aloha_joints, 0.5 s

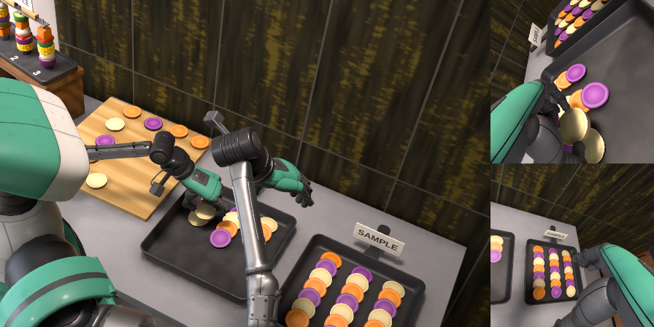R joints 102 52 -61 117 -103 103 -120, 436 -155 396, 0 0 -100, 100 0 0, 96, tips 15 -12 123, 21 106 124, 4 106 125, -13 107 122, -28 104 102. L joints 25 39 -30 111 45 -66 -10, 488 136 57, 12 5 -99, -70 71 -5, 31, tips 16 -15 111, 16 -77 111, 6 -45 62, -10 -42 56, -22 -42 51. Torso joints 320. Base. Camera -120 -788 1278, 44 58 -68, 85 -52 10
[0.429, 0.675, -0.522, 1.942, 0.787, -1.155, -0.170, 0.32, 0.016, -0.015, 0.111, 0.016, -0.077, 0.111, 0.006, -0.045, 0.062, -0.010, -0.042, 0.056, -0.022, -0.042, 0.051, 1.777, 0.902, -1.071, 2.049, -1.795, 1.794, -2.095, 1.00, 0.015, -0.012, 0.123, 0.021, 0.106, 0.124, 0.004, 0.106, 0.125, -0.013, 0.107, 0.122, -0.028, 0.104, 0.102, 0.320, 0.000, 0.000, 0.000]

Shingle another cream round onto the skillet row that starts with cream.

[0.566, 0.354, -0.722, 1.738, 0.402, -1.132, 0.015, 0.16, 0.016, -0.021, 0.110, 0.017, -0.072, 0.110, 0.006, -0.045, 0.062, -0.010, -0.043, 0.056, -0.021, -0.041, 0.051, 1.777, 0.901, -1.071, 2.049, -1.794, 1.794, -2.094, 1.00, 0.015, -0.012, 0.123, 0.021, 0.106, 0.124, 0.004, 0.106, 0.125, -0.013, 0.107, 0.122, -0.028, 0.104, 0.102, 0.320, 0.000, 0.000, 0.000]
